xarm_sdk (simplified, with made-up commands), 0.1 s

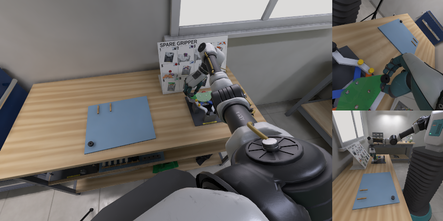R 467 -465 886, 1 0 -100, 8 100 1, 23, tips 15 28 124, 23 66 125, 6 66 125, -10 40 66, -21 39 59. Base. Head -31 53. Camera 61 -44 1493, 51 -31 -80, -52 -85 0
arm.set_servo_cartesian([466.8, -465.4, 886.3, 179.7, 0.6, 175.7])
arm.set_gripper_position(204)
arm.move_thumb(15.5, 28.0, 124.2)
arm.move_index(23.5, 66.2, 125.1)
arm.move_middle(6.1, 65.8, 125.0)
arm.move_ring(-9.8, 40.4, 66.0)
arm.move_little(-21.4, 38.5, 59.2)
base.move(0.0, 0.0, 0.0)
head.move(-31.4, 52.8)

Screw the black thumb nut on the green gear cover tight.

arm.set_servo_cartesian([466.7, -464.9, 886.6, 180.0, 0.2, 179.4])
arm.set_gripper_position(143)
arm.move_thumb(15.4, 31.3, 124.2)
arm.move_index(23.5, 62.2, 125.1)
arm.move_middle(6.1, 61.8, 125.0)
arm.move_ring(-9.9, 40.5, 66.5)
arm.move_little(-20.8, 38.8, 58.5)
head.move(-31.3, 52.8)
